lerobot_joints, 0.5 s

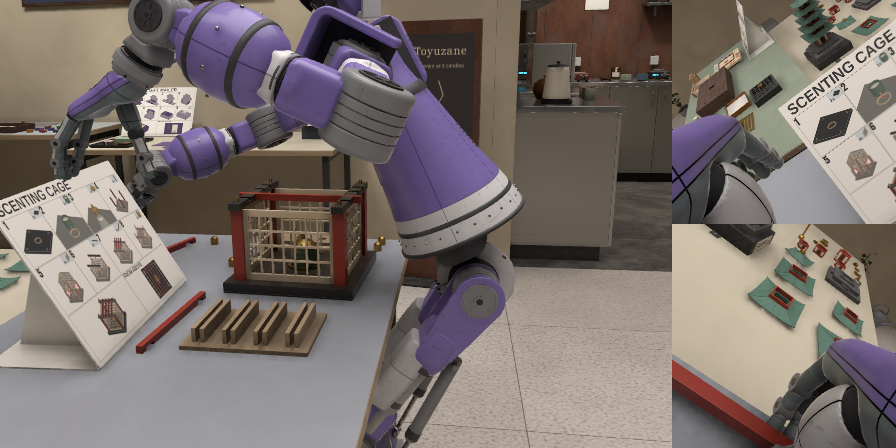R joints 88 23 -80 57 40 -48 51, 679 -140 26, 0 0 -100, 100 -4 0, 9, tips 15 35 124, 23 59 125, 7 59 125, -10 41 62. L joints -37 72 87 123 86 -78 15, 368 440 325, 0 0 -100, -100 0 0, 96, tips 15 12 123, 21 -106 124, 4 -106 125, -13 -107 122. Torso joints 433. Base. Camera -94 1304 481, 16 -95 -25, -99 -16 -2
{"right_j1.pos": 88.2, "right_j2.pos": 22.6, "right_j3.pos": -80.2, "right_j4.pos": 57.0, "right_j5.pos": 39.9, "right_j6.pos": -48.2, "right_j7.pos": 51.3, "right_grip.pos": 9, "right_thumb_x.pos": 15.2, "right_thumb_y.pos": 35.1, "right_thumb_z.pos": 124.3, "right_index_x.pos": 23.5, "right_index_y.pos": 58.9, "right_index_z.pos": 125.3, "right_middle_x.pos": 6.7, "right_middle_y.pos": 58.9, "right_middle_z.pos": 125.2, "right_ring_x.pos": -9.6, "right_ring_y.pos": 41.1, "right_ring_z.pos": 61.5, "left_j1.pos": -37.1, "left_j2.pos": 71.7, "left_j3.pos": 86.7, "left_j4.pos": 122.6, "left_j5.pos": 85.7, "left_j6.pos": -77.7, "left_j7.pos": 14.7, "left_grip.pos": 100, "left_thumb_x.pos": 15.0, "left_thumb_y.pos": 12.0, "left_thumb_z.pos": 123.1, "left_index_x.pos": 21.1, "left_index_y.pos": -105.7, "left_index_z.pos": 124.2, "left_middle_x.pos": 4.0, "left_middle_y.pos": -106.2, "left_middle_z.pos": 125.3, "left_ring_x.pos": -12.6, "left_ring_y.pos": -106.9, "left_ring_z.pos": 121.5, "t1.pos": 433.1, "forward.pos": 0.0, "left.pos": 0.0, "turn_left.pos": 0.0}

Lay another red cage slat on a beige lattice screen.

{"right_j1.pos": 97.6, "right_j2.pos": 28.8, "right_j3.pos": -79.0, "right_j4.pos": 70.8, "right_j5.pos": 46.3, "right_j6.pos": -61.1, "right_j7.pos": 51.1, "right_grip.pos": 0, "right_thumb_x.pos": 15.9, "right_thumb_y.pos": 40.4, "right_thumb_z.pos": 122.8, "right_index_x.pos": 23.0, "right_index_y.pos": 56.0, "right_index_z.pos": 124.5, "right_middle_x.pos": 6.5, "right_middle_y.pos": 56.4, "right_middle_z.pos": 124.3, "right_ring_x.pos": -9.6, "right_ring_y.pos": 41.6, "right_ring_z.pos": 61.4, "left_j1.pos": -37.0, "left_j2.pos": 71.7, "left_j3.pos": 86.7, "left_j4.pos": 122.7, "left_j5.pos": 85.8, "left_j6.pos": -77.8, "left_j7.pos": 14.7, "left_grip.pos": 100, "left_thumb_x.pos": 15.0, "left_thumb_y.pos": 12.0, "left_thumb_z.pos": 123.1, "left_index_x.pos": 21.1, "left_index_y.pos": -105.7, "left_index_z.pos": 124.2, "left_middle_x.pos": 4.0, "left_middle_y.pos": -106.2, "left_middle_z.pos": 125.3, "left_ring_x.pos": -12.6, "left_ring_y.pos": -106.9, "left_ring_z.pos": 121.5, "t1.pos": 432.9, "forward.pos": -0.2, "left.pos": 0.0, "turn_left.pos": 0.0}
